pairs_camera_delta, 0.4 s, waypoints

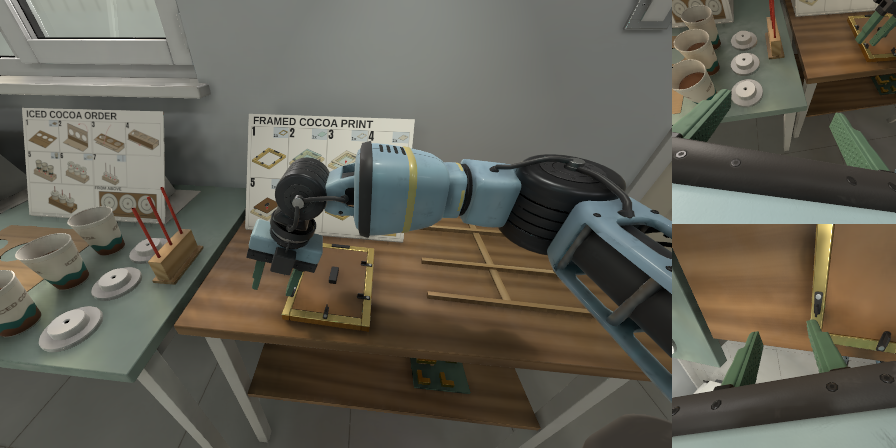R -114 111 479, -34 77 53, 94 26 22, 50. L -418 132 215, 22 -1 98, 91 37 -20, 110. Base. Camera 430, 0 -81 -58

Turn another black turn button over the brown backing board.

R: position x=-11 y=-2 z=+3 rotation rx=+0.3 ry=+0.0 rz=+0.2 | L: position x=+0 y=+0 z=+0 rotation rx=+0.0 ry=+0.0 rz=+0.0 | base forward=+0 left=+0 turn_left=+0.0
